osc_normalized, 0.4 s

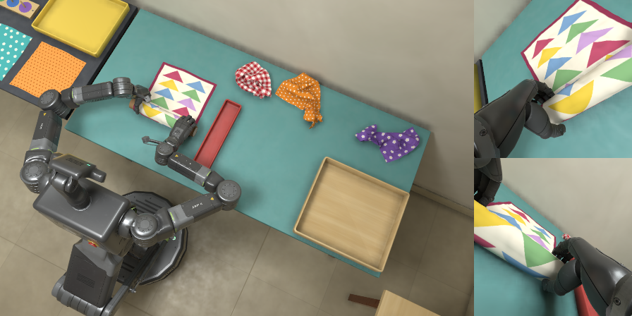R 522 -105 33, 41 0 -91, 91 1 41, 49, tips 15 15 124, 21 78 125, 4 78 126, -13 78 122, -28 75 109. L 528 111 36, -36 -1 -93, -93 -1 36, 62, tips 15 -8 125, 21 -85 126, 4 -85 125, -13 -86 121, -28 -88 109. Base. Camera 71 -559 1626, 25 11 -96, 43 -90 1

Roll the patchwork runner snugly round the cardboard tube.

[0.000, 0.000, 0.000, 0.000, 0.000, 0.000, 0.29, 0.000, 0.000, 0.000, 0.000, 0.000, 0.000, 0.000, 0.000, 0.000, 0.000, 0.000, 0.000, 0.000, 0.000, 0.000, -0.007, 0.000, 0.004, 0.005, -0.261, 0.004, -0.49, 0.000, 0.034, 0.000, 0.000, -0.035, 0.000, 0.000, -0.040, 0.000, 0.000, -0.034, 0.000, 0.003, -0.038, -0.006, 0.000, 0.000, 0.000]
